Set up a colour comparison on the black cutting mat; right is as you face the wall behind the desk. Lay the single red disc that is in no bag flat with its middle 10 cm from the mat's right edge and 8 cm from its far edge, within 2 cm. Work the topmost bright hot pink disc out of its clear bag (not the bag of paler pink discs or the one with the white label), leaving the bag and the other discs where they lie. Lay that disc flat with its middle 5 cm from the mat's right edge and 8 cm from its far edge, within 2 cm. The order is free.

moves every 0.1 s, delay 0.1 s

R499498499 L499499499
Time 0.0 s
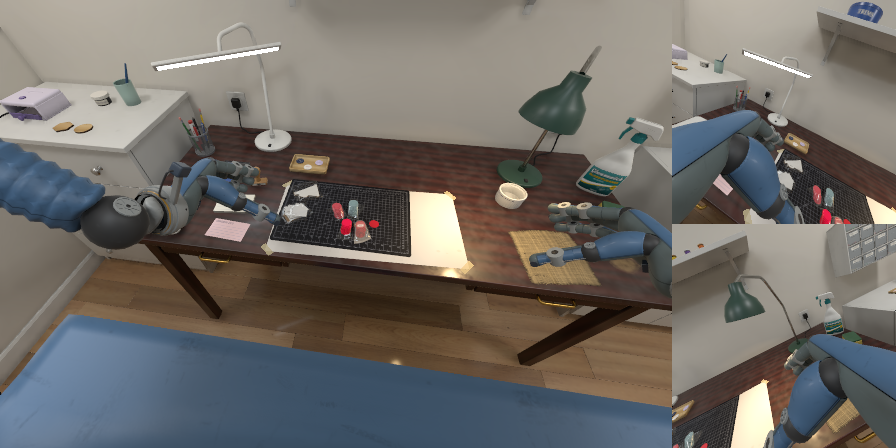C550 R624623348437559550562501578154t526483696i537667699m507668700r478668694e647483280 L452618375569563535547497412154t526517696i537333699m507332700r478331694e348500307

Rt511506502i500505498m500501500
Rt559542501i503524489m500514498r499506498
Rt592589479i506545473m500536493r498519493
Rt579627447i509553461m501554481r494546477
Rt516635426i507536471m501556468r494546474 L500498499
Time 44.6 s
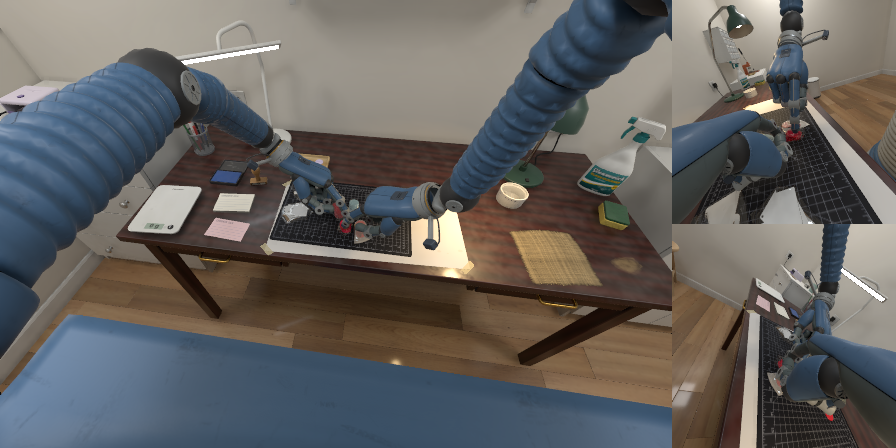C550 R532667381497599513417490555000t556624651i551676694m509564603r481560595e574502324 L485673407509596472400510500000t556376651i550324694m509435603r482440595e434544351

hold
Li500502500
hold
Ri499500499
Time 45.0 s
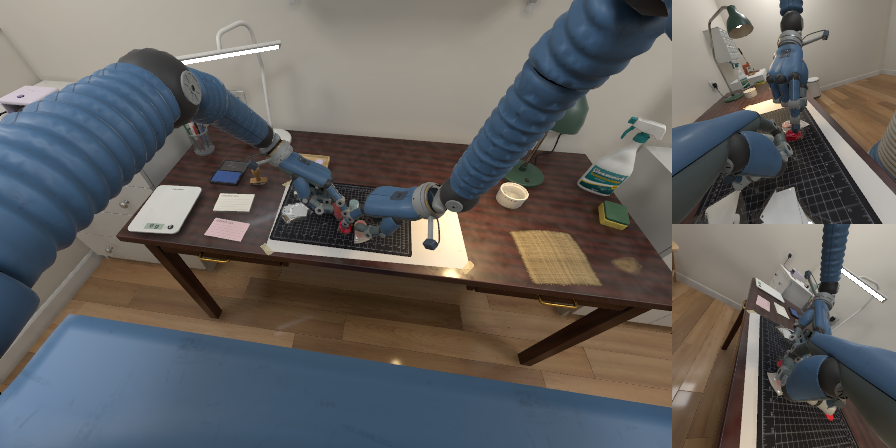C550 R532667381497599513417490555000t556624651i551677693m509564603r481560595e574502324 L485673407509596472400510500000t556376651i550325693m509435603r482440595e434544351

hold
Ri499499500
hold
Ri500498501
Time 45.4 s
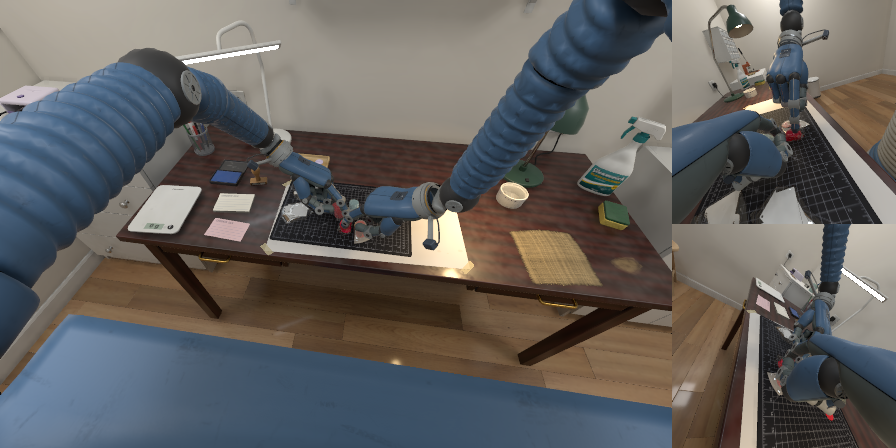C550 R532667381497599513417490555000t556624651i550677693m509564603r481560595e573502324 L485673407509596472400510500000t556376651i550324693m509435603r482440595e434544351

hold
hold
hold
hold
hold
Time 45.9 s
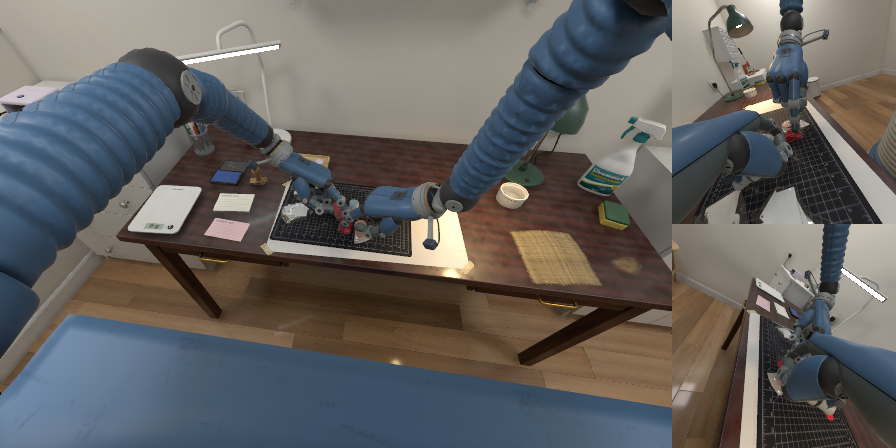C550 R532667381497599513417490555000t556624651i550676693m509564603r481560595e574502324 L485673407509596472400510500000t556376651i550324693m509435603r482440595e434544351

hold
hold
Ri500498501 Li500501501
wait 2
L500499498i500502501
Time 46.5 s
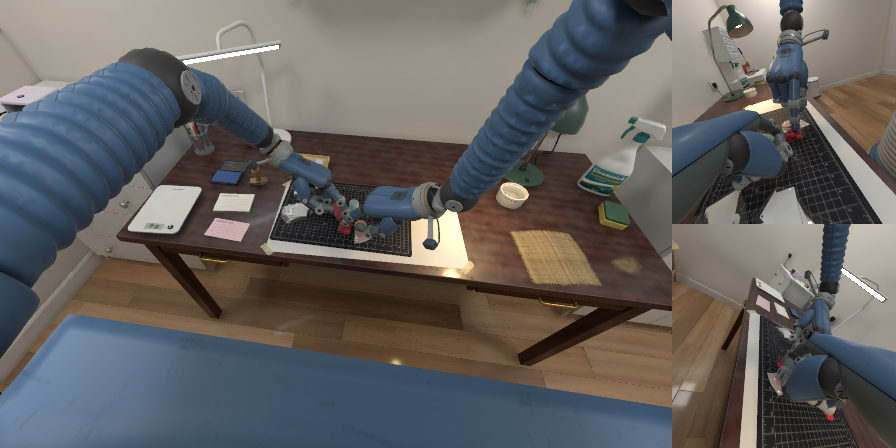C550 R531667381497599513417490555000t556624651i550675693m509564603r481560595e574502324 L484673407509596472400510500000t556376651i550324693m509435603r482440595e434544351

hold
hold
Ri499499500
hold
Li500502500
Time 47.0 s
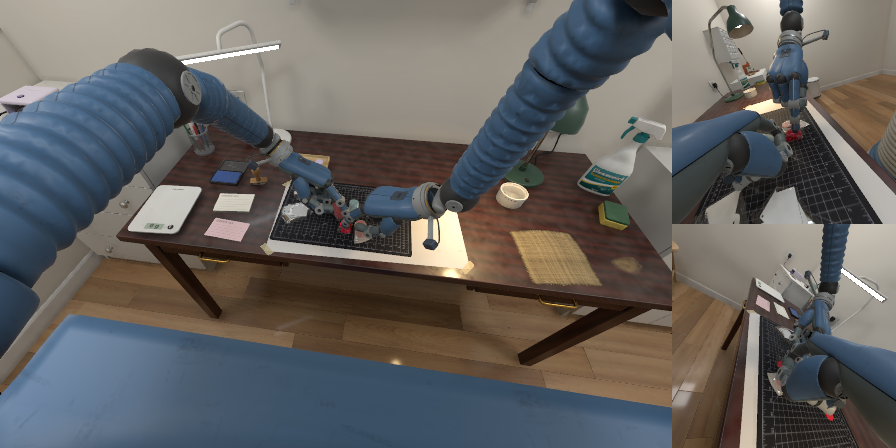C550 R532667381497599513417490555000t556624651i550675693m509564603r481560595e574502324 L485673407509596472400510500000t556376651i550324694m509435603r482440595e434544351

hold
hold
Ri501500500
hold
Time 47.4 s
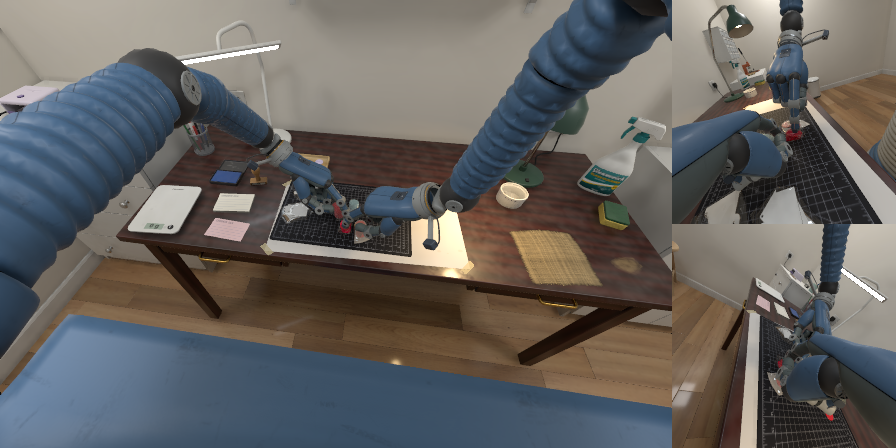C550 R532667381497599513417490555000t556624651i550675693m509564603r481560595e574502324 L484673407509596472400510500000t556376651i550325693m509435603r482440595e434544351

hold
hold
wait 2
Ri499500501
Li500501501
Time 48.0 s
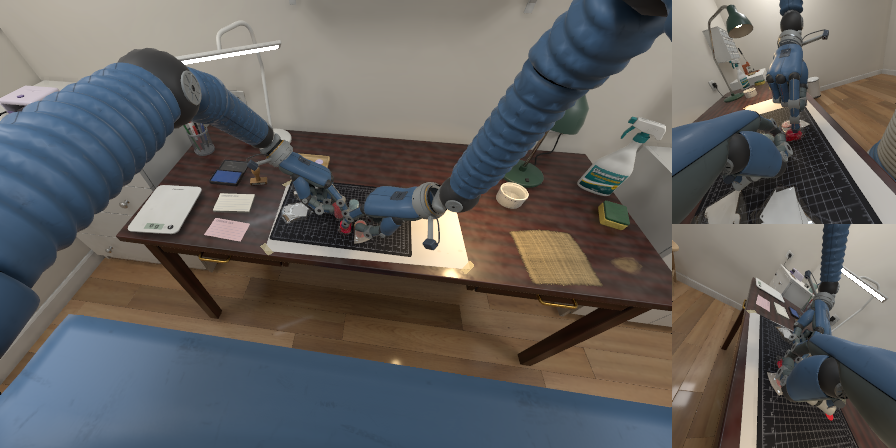C550 R532667381497599513417490555000t556624651i551675693m509564603r481560595e574502324 L484673407509596472400510500000t556376651i550325693m509435603r482440595e434544351

hold
Ri499500500
Ri500501499
hold
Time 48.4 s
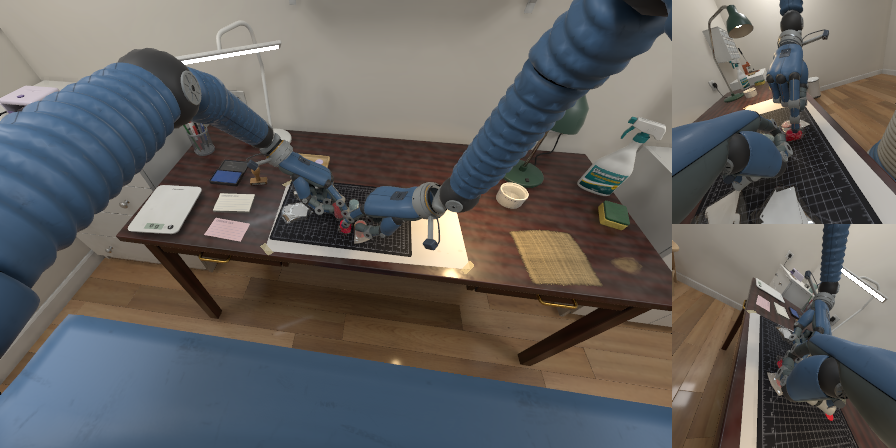C550 R532667381497599513417490555000t556624651i550676693m509564603r481560595e574502324 L484673407509596472400510500000t556376651i550324693m509435603r482440595e434544351

Ri500500499 L500499498
Ri500499500
hold
hold
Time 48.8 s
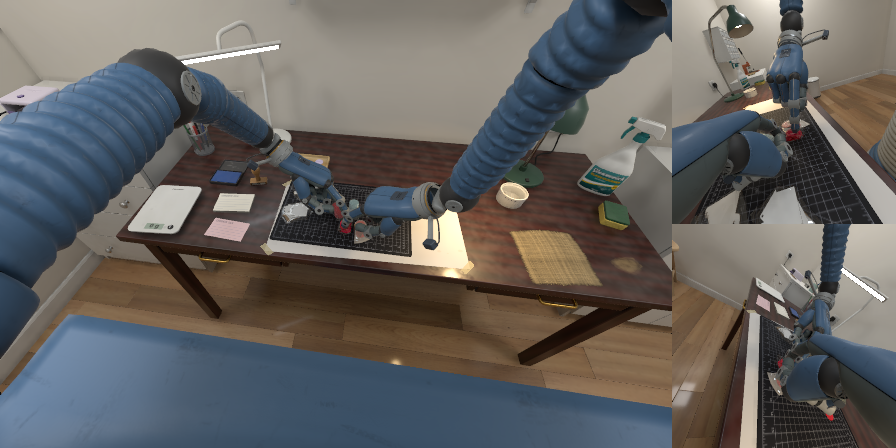C550 R532667381497599513417490555000t556624651i550676693m509564603r481560595e573502324 L484673407509596472400510500000t556376651i550324693m509435603r482440595e434544351

Ri500499501
hold
Li499502500
hold
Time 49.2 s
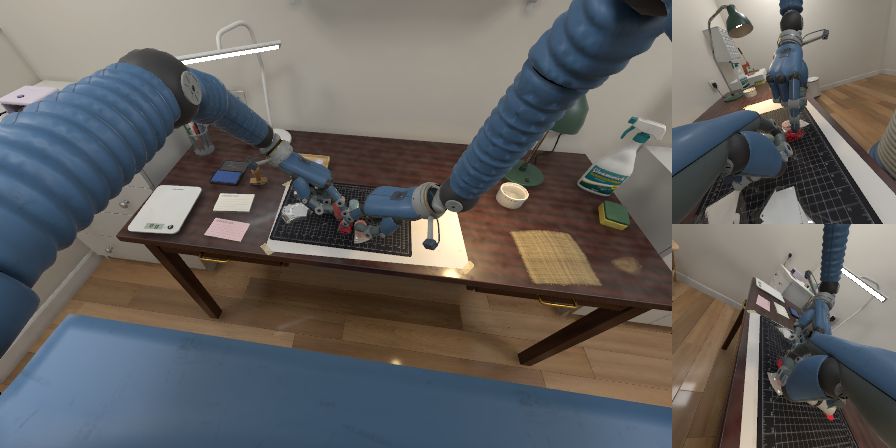C550 R532667381497599513417490555000t556624651i550676693m509564603r481560595e573501324 L484673407509596472400510500000t556376651i550324693m509435603r482440595e434544351

hold
hold
Li500501501
hold
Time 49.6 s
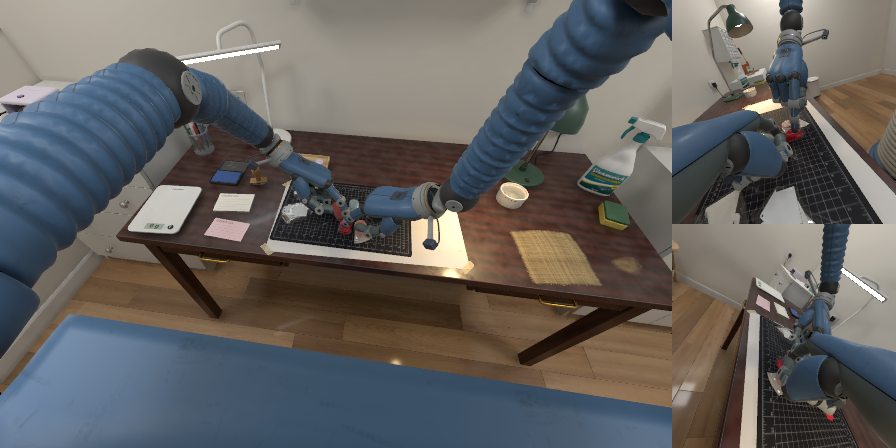C550 R532667381497599513417490555000t556624651i550676693m509564603r481560595e573501324 L484673407509596472400510501000t556376651i550325693m509435603r482440595e434544351

hold
hold
Ri501499500
hold
hold
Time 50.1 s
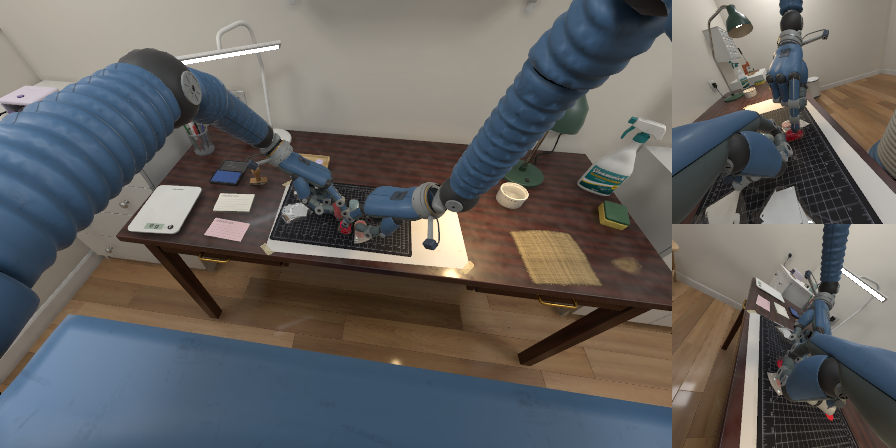C550 R532667381497599513417490555000t556624651i551675693m509564603r481560595e574502324 L484673407509596472400510501000t556376651i550325694m509435603r482440595e434544351

Ri500499500
hold
R500498498 L500497498
R500497497 L500496498i501501500e499511499
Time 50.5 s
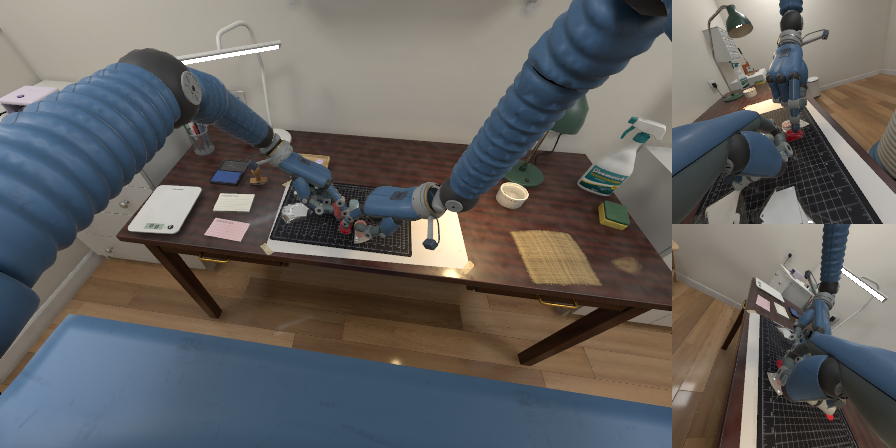C550 R532667381497599513417490555000t556624651i551675693m509564603r481560595e573501324 L484673407509596472400510501000t556376651i550325694m509435603r482440595e434544351

R500496495 L500495498
R500495494i499500500 L501494499
R499496492 L501493499i500499500
R499497489i500501500 L501492498
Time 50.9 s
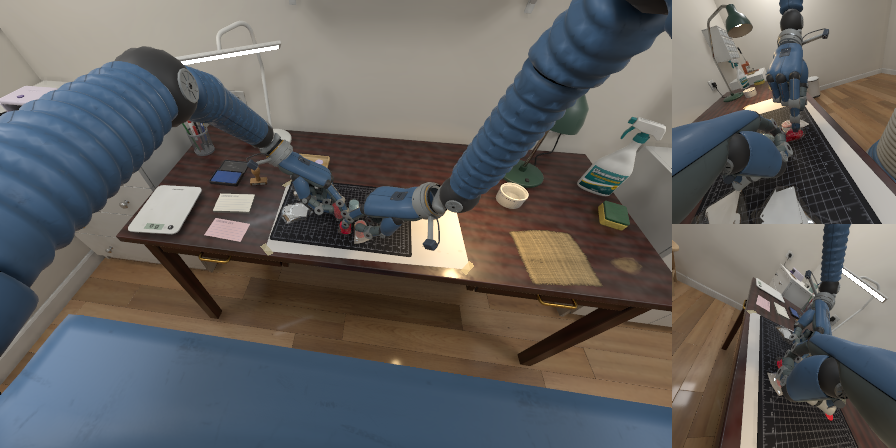C550 R531666380498599513417490555000t556624651i550675693m509564603r481560595e573500323 L484673407509596472400509501000t556376651i551325693m509435603r482440595e433543351

R498499486 L501492498
R499499485 L500492498
R498499485 L500492498
R498499486 L500493498
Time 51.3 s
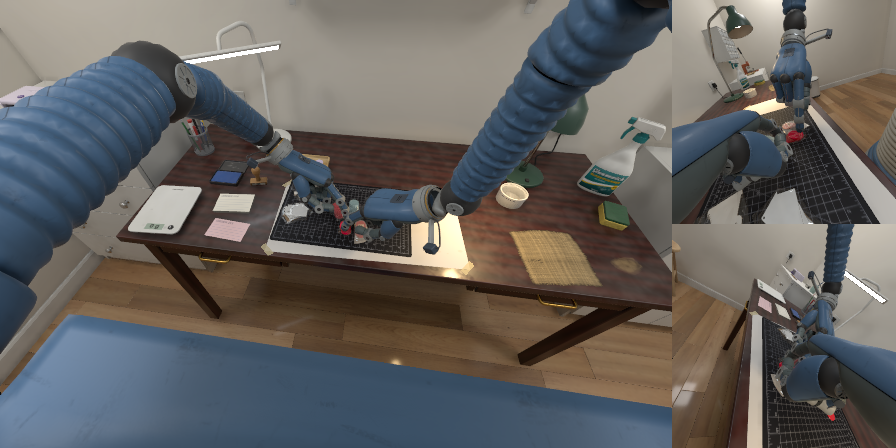C550 R531666377498599514417490555000t556624651i550676693m509564603r481560595e571500323 L484671407508596472400509501000t556376651i551324693m509435603r482440595e433541351

R498502487 L500494497
R499504489
R499506490 L500496497
R499507491 L501496497
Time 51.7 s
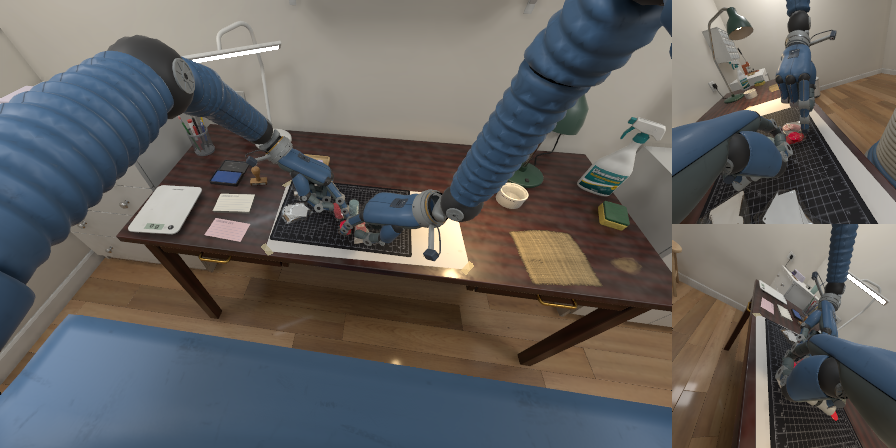C550 R531667374498599513417491555000t556624651i550676693m509564603r481560595e570500323 L484670407508596472400509501000t556376651i551324693m509435603r482440595e433540351

hold
hold
hold
hold
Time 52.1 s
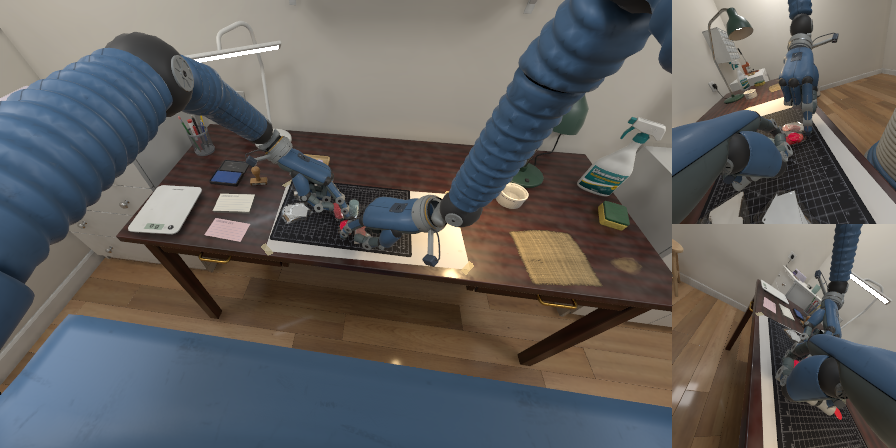C550 R530669372498599513417491555000t556624651i550676693m509564603r481560595e569501324 L484669406508596472400509501000t556376651i551324693m509435603r482440595e433540351

R501501498
R501503499 L500497498
R501504499 L500497497
R500505499 L499497497
R500504499 L499497497
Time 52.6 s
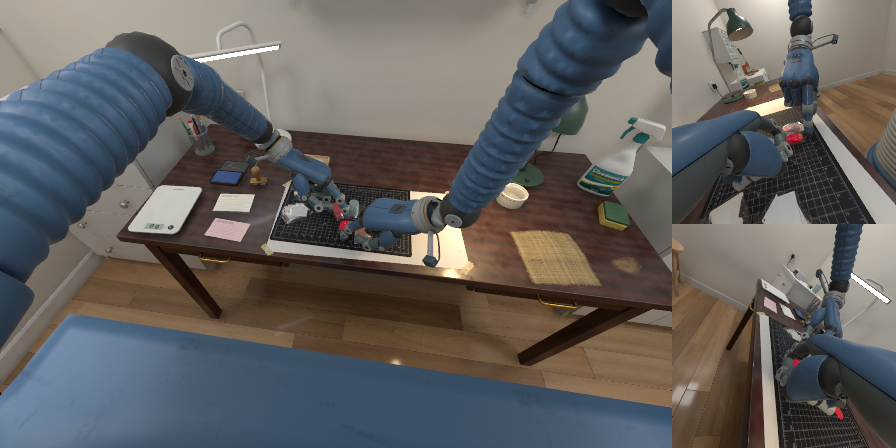C550 R531670372498599513417491555000t556624651i550676693m509564603r481560595e569502324 L484669406508596472400509501000t556376651i551324693m509435603r482440595e433539351

R500504499 L499497496
L500498495
R501501500 L500498493
L500498492
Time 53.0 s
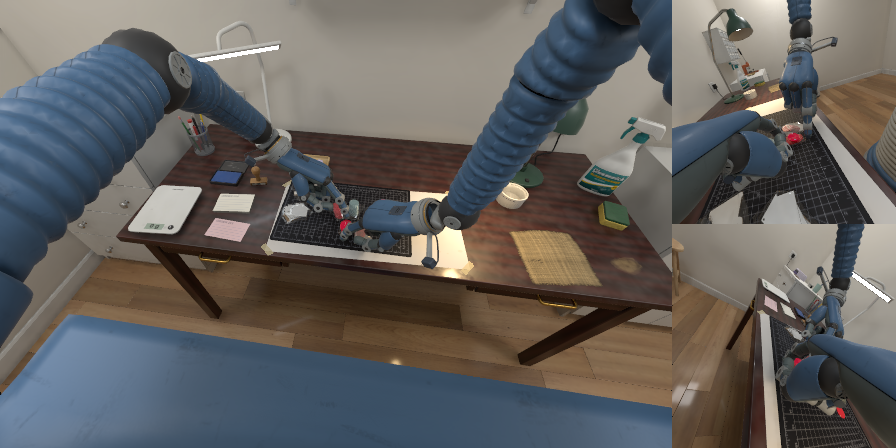C550 R530672372498599513417491555000t556624651i550676693m509564603r481560595e569504325 L484669406508596472400509501000t556376651i551324693m509435603r482440595e432538351

L499498492
L499498492
L499499492
R500499499 L499498492
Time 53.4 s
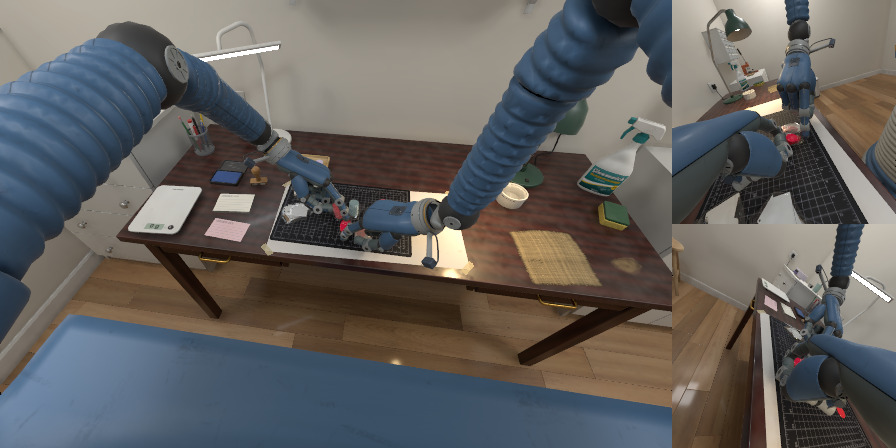C550 R531672373498599513417491555000t556624651i550676693m509564603r481560595e570504325 L483669404508596472400509501000t556376651i551324693m509435603r482440595e432536351

L500498492
L500498491
L500499492
L500499493
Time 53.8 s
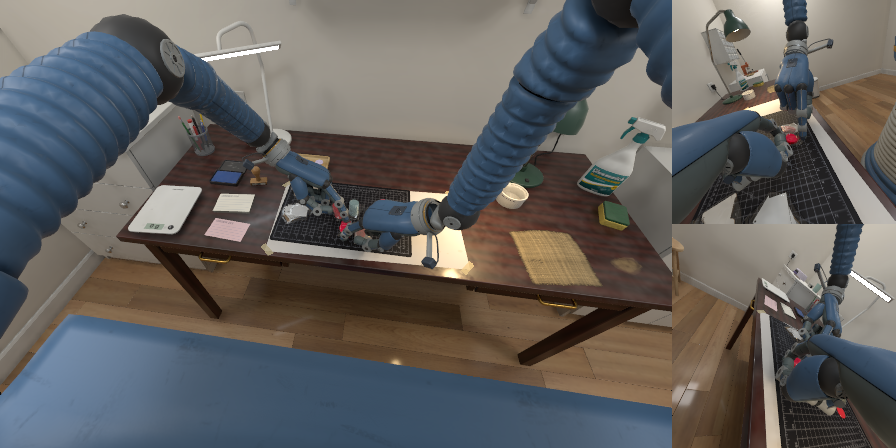C550 R531672373498599513417491555000t556624651i550676693m509564603r481560595e570504325 L483669402509596473400509500000t556376651i550324693m509435603r482440595e431534351

Li499500500
Ri499500500
L500498498
Ri499499500
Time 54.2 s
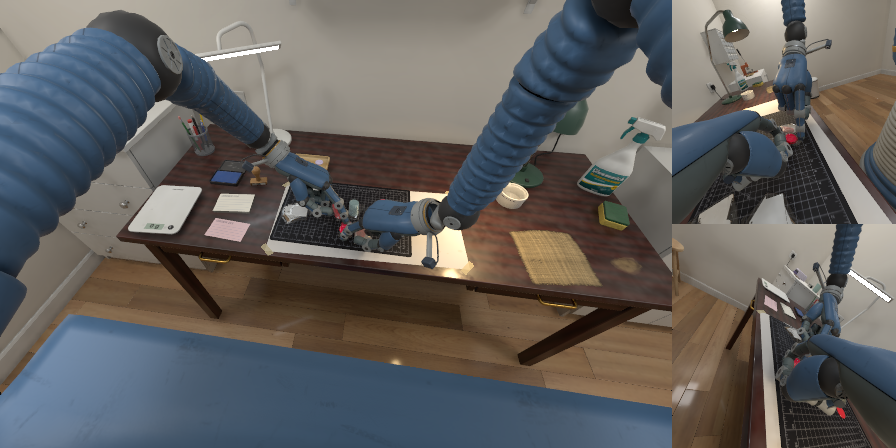C550 R530672373498599513417491555000t556624651i550676693m509564603r481560595e570504325 L483669401509596472400509501000t556376651i549324693m509435603r482440595e431534351

Li501500500
hold
hold
hold
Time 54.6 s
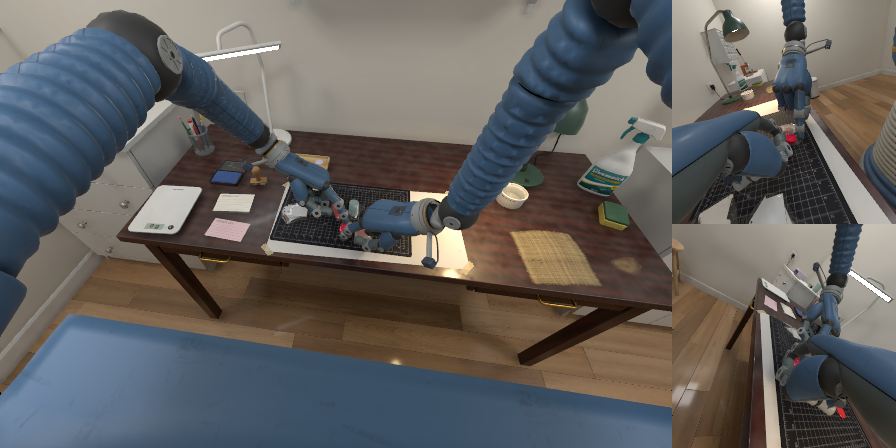C550 R530672373498599513417491555000t556624651i550675693m509564603r481560595e570504325 L483669401509596472400509501000t556376651i550324693m509435603r482440595e431534351

R500497499 L500498497
R500496500i500500501 L500499495
R500495500 L499499494
R499495501 L499499493
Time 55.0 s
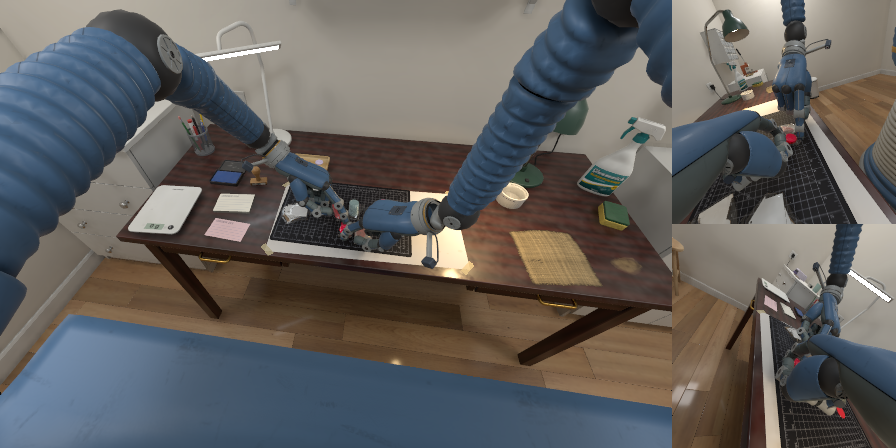C550 R530672373498599513417491555000t556624651i550675694m509564603r481560595e569503325 L483670400509596472400509500000t556376651i550324693m509435603r482440595e431533351

R500495502i500501500 L499499494
R500495503i500502499 L500500495
R501495503 L500500495i501501500
R501494504 L500501495i501502500
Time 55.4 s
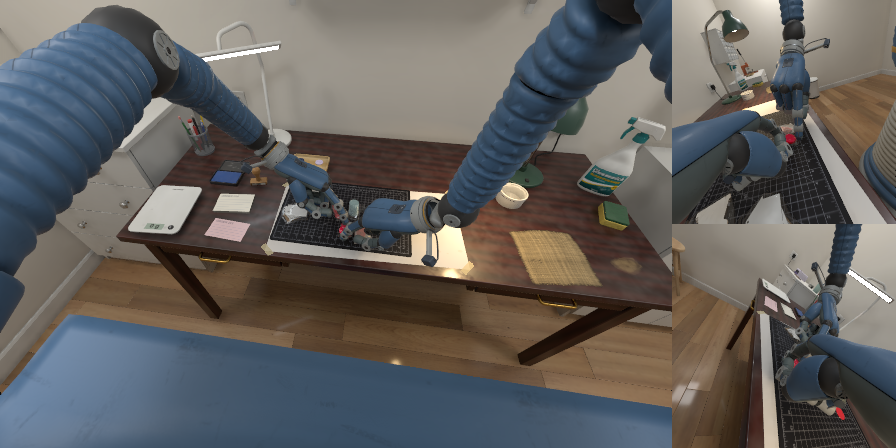C550 R530671373498599513416491554000t556624651i551674694m509564603r481560595e570503324 L483670399509596472400509500000t556376651i549323693m509435603r482440595e430532351

R501495504i498502499 L500501495
R501495504
R501496504
R501496504 L501500499i501502501
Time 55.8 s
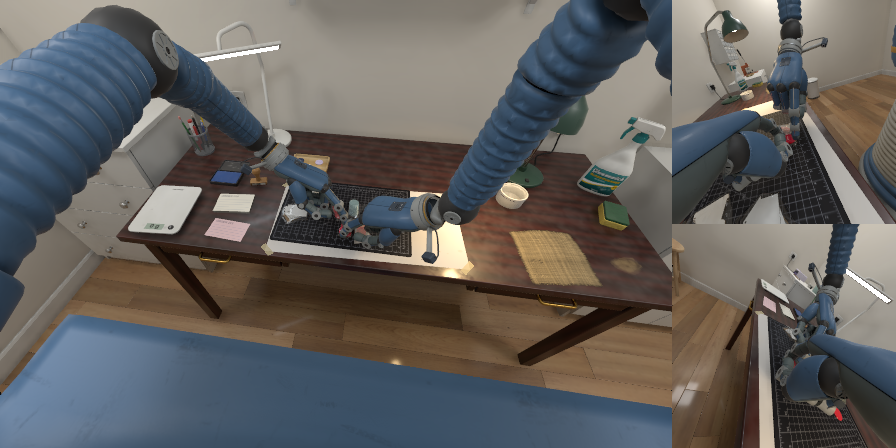C550 R530670375498599513417491554000t556624651i550677693m509564603r481560595e571502324 L483670399509596472400510500000t556376651i550324692m509435603r482440595e430533351

R501496504 L501499500
R501496504 L501499501
R501496504 L501499502i501503501
R501496504
